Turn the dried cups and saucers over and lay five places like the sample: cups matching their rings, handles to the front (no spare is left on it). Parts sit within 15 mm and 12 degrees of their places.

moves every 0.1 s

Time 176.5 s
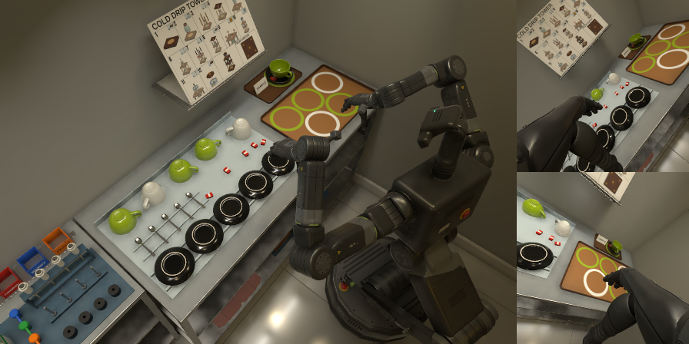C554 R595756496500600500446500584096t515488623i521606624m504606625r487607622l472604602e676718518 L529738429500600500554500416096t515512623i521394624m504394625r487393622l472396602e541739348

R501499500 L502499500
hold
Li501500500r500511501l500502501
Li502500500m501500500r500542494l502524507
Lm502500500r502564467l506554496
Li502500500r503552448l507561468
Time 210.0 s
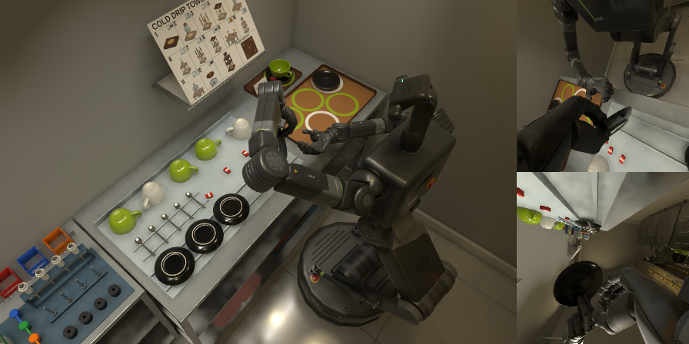C554 R547768482435426485468545416031t515524624i521570626m504570626r487570621l473573610e662797529 L523749472468595503409470470000t517457622i523442624m506443623r490457556l478458551e509693390

L511482511500481494500e499502504
L510483510500481494500e498503504
L509482511500481493500e499501503
L510481511500481493500
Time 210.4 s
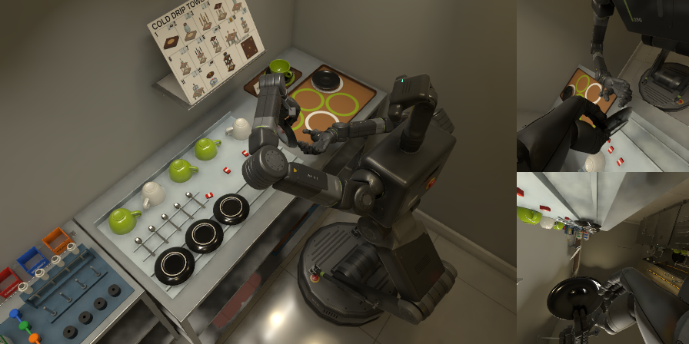C554 R547768482435426485469545416031t515524624i521570626m504570626r487570621l473573610e662797529 L527742477478597496419479446000t517457622i523442624m506443623r490457556l478458551e509694392

L510482510500481494500e502497502
L511482510500481494500e501499502
L510483510500482494500t502482491i498511496m499511494e502497502
L507486508501486495500e502497501
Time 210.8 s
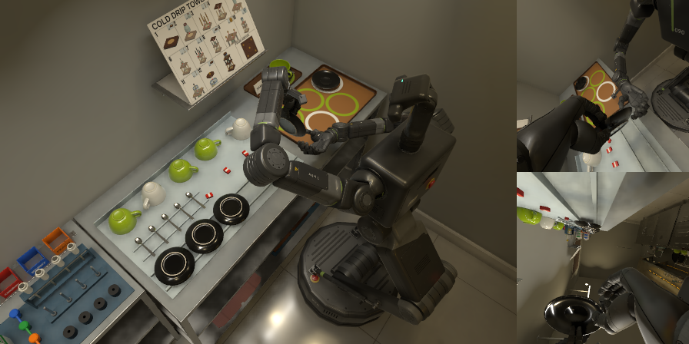C554 R547768482435426485469545416031t515524624i521570626m504570626r487570621l473573610e662797529 L531736481489599490435485425000t517457622i523442624m506443623r490457556l478458551e510693394

L505490505501491497500e500500500
L503495501500496498500e499501500
L502497500t502483492
hold
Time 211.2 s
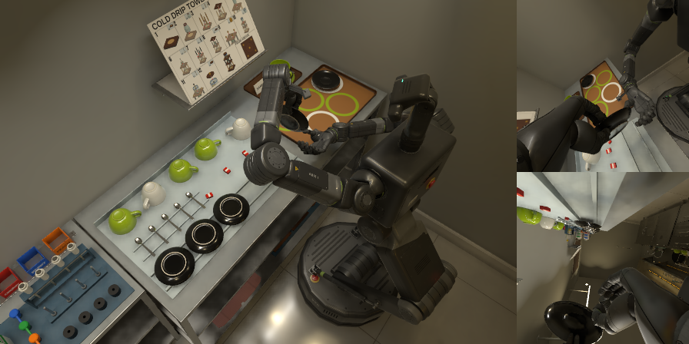C554 R547768482435426485469545416031t515524624i521570626m504570626r487570621l473573610e662797529 L532733482493599490441488420000t517457621i522441624m506444623r490457556l478458551e510692394

hold
hold
hold
hold
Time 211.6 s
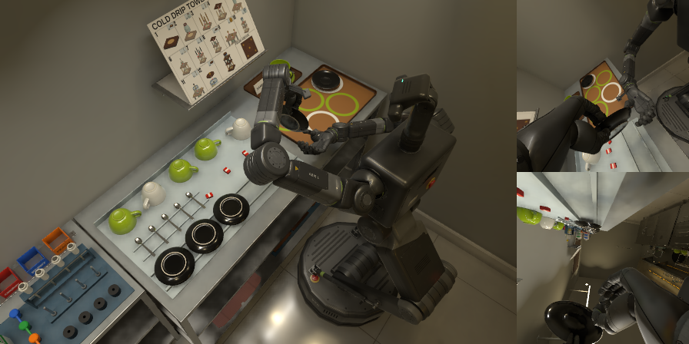C554 R547768482435426485469545416031t515524624i521570626m504570626r487570621l473573610e662797529 L532733482493599490441488420000t517457621i522441624m506444623r490457556l478458551e510692394

R501500500 L502498500
hold
hold
Lt501484493i499512496
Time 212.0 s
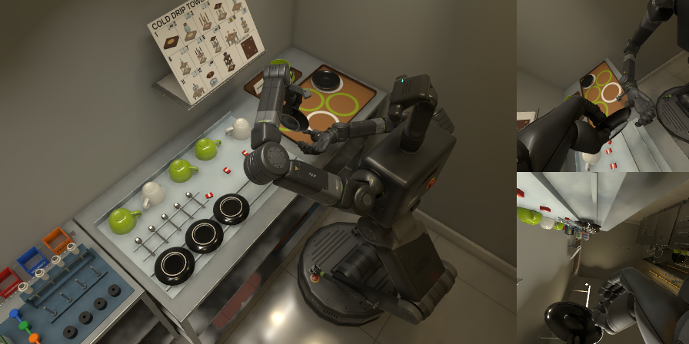C554 R547768482435426485469545416031t515524624i521570626m504570626r487570621l473573610e663797529 L532733482493599490441488420000t517457621i522441624m506444623r490457556l478458551e510692394

hold
R501498501501499500500 Lt501481491i499514495m499513493
R496495506505495501500 Lt502478489i498515494
R491492513510492503500 Lt502476488i498516494m499515492
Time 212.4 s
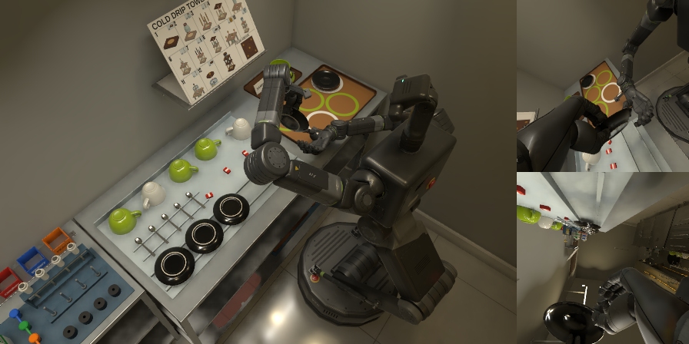C554 R546767483437426478472548417031t515524624i521570626m504570626r487570621l473573610e661795531 L533733482493599490441488420000t517457622i523442625m505444623r490457556l478458551e510692394

R488490515512491503500
R489490512510492502500 Li497516493
R491489504506495501500 Lt501475487m504512493
R492489498502498501500t500504500i500496500m500496500r500497500l500498499
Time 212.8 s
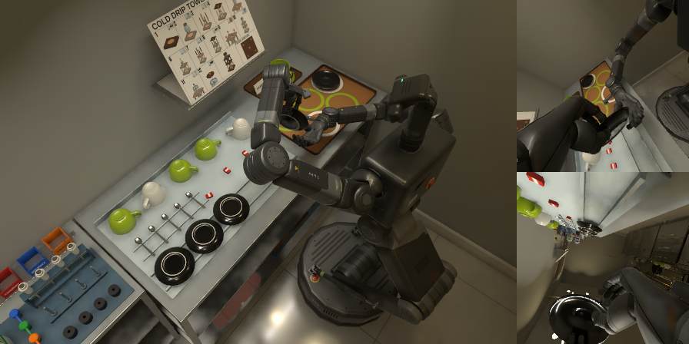C554 R541763486442427464478557421031t515524624i521570626m504570626r487570621l473573610e653787538 L532733483493599490441488420000t518458622i522442625m503446623r490457556l478458551e510692394

R493489494t500506500i500494500m500494500r500495500l500496499
R494490495i500494500l500495500
R497493497500500500500t500505500i500493500m500494500r500495500l500495500
Rt500504500i500494500m500494500r500495500l500495500
